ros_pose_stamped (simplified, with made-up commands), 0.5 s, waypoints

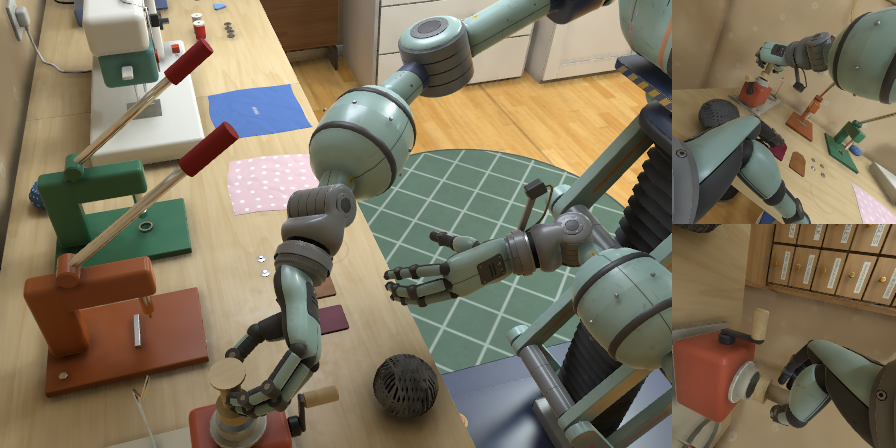R 744 188 169, 87 25 -43, -30 95 -4, 31, tips 14 22 124, 21 68 125, 4 68 125, -12 68 122. L 455 -20 86, 51 -75 -43, -82 -57 0, 96, tips 15 13 123, 21 -102 125, 4 -106 125, -12 -107 121. Camera 746 570 733, -21 -72 -67, -96 28 0
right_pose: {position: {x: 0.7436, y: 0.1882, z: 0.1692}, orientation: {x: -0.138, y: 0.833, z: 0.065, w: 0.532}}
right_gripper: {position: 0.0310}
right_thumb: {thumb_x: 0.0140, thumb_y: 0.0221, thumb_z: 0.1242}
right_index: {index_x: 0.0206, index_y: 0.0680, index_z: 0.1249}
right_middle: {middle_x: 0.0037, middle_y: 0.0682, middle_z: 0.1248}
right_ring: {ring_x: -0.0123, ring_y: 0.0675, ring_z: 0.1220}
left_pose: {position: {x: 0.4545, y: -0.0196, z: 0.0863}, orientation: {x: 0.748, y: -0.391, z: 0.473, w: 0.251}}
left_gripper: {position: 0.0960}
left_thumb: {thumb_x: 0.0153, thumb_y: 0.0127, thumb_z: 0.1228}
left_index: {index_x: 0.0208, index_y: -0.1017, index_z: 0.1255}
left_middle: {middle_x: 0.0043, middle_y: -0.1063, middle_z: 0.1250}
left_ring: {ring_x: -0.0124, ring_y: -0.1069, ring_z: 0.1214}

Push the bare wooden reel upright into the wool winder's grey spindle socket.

right_pose: {position: {x: 0.7435, y: 0.1882, z: 0.1506}, orientation: {x: -0.138, y: 0.833, z: 0.065, w: 0.532}}
right_gripper: {position: 0.0162}
right_thumb: {thumb_x: 0.0150, thumb_y: 0.0441, thumb_z: 0.1182}
right_index: {index_x: 0.0206, index_y: 0.0570, index_z: 0.1219}
right_middle: {middle_x: 0.0042, middle_y: 0.0632, middle_z: 0.1238}
right_ring: {ring_x: -0.0118, ring_y: 0.0635, ring_z: 0.1210}
left_pose: {position: {x: 0.4546, y: -0.0197, z: 0.0867}, orientation: {x: 0.748, y: -0.391, z: 0.474, w: 0.250}}
left_thumb: {thumb_x: 0.0154, thumb_y: 0.0126, thumb_z: 0.1230}
left_index: {index_x: 0.0215, index_y: -0.1055, index_z: 0.1245}
left_middle: {middle_x: 0.0044, middle_y: -0.1063, middle_z: 0.1250}
left_ring: {ring_x: -0.0129, ring_y: -0.1064, ring_z: 0.1212}
